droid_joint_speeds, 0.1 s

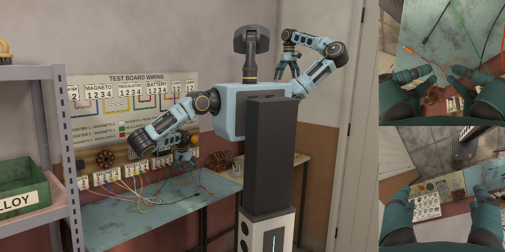R joints 32 140 -4 106 143 -108 -82, 266 -393 624, 0 0 -100, 0 100 0, 112, tips 19 -66 131, 19 66 131, -19 66 131, -19 -66 131. L joints -5 62 -34 135 -142 66 104, 333 187 147, 27 -23 -94, 66 76 0, 29, tips 19 23 109, 19 -23 109, -19 -18 131, -19 18 131. Torso joints 852. Base. Camera -946 686 692, 90 -37 -22, -38 -93 -1

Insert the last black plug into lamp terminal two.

[0.00, 0.00, 0.00, 0.00, 0.00, 0.00, 0.00, 0.00, 0.000, 0.000, 0.000, 0.000, 0.000, 0.000, 0.000, 0.000, 0.000, 0.000, 0.000, 0.000, 0.09, 0.06, -0.28, -0.09, 0.31, -0.21, -1.11, 0.73, 0.000, 0.000, 0.000, 0.000, 0.000, 0.000, 0.000, 0.000, 0.000, 0.000, 0.000, 0.000, 0.000, 0.000, 0.000, 0.00]
